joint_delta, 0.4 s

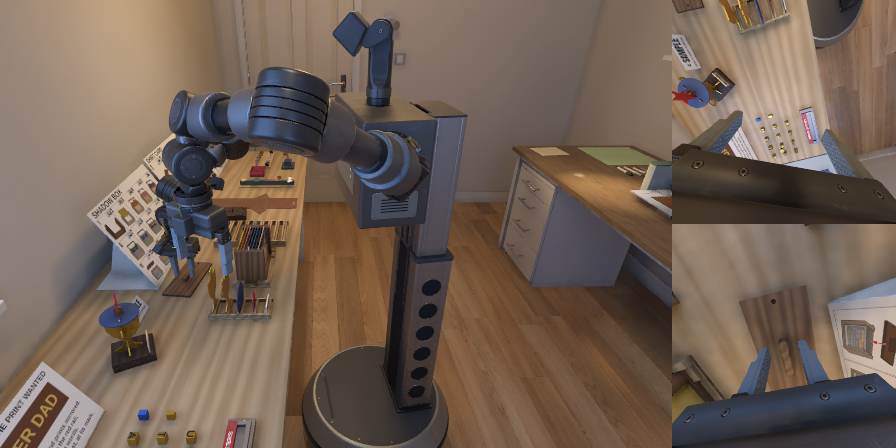R joints 85 -3 -128 49 -57 20 -105, 627 -99 40, 0 0 -100, 96 -27 0, 40. L joints 130 41 -123 112 -74 25 -153, 485 321 339, 0 0 -100, -78 63 0, 110. Torso joints 755. Base. Camera 352 1053 793, -16 -87 -47, -98 18 1

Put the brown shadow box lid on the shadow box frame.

R479492492472509501490500
